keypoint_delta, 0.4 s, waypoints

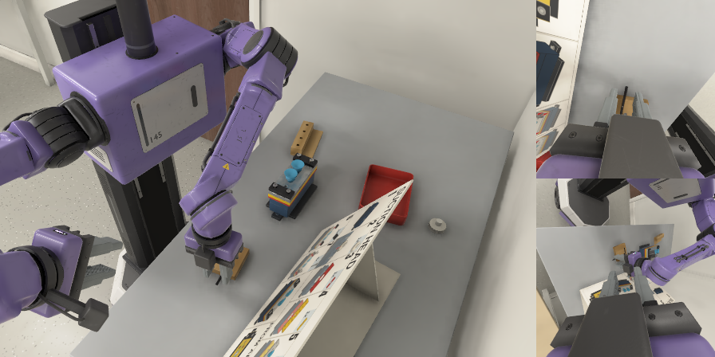R -222 530 354, 27 71 66, 26 -71 66, 30. L -89 757 472, 0 100 0, -92 0 38, 30. Base. Camera 808, 1 72 69, 100 -1 0

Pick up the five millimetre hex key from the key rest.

R500500500 L499528500501500500501500500 B500500500
